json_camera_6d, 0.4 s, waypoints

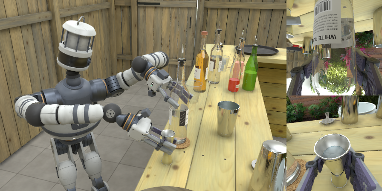R 94 168 917, 89 46 -1, -27 50 -82, 36. L 143 20 987, 68 64 -37, 66 -30 69, 71. Camera 594, 0 -92 -40
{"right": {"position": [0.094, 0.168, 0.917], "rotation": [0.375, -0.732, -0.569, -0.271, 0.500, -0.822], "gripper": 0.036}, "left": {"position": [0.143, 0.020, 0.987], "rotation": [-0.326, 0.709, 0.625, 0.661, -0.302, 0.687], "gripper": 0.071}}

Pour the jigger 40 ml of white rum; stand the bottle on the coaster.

{"right": {"position": [0.093, 0.167, 0.917], "rotation": [0.374, -0.732, -0.569, -0.271, 0.500, -0.822], "gripper": 0.032}, "left": {"position": [0.142, 0.023, 0.989], "rotation": [-0.327, 0.708, 0.626, 0.659, -0.304, 0.688], "gripper": 0.061}}
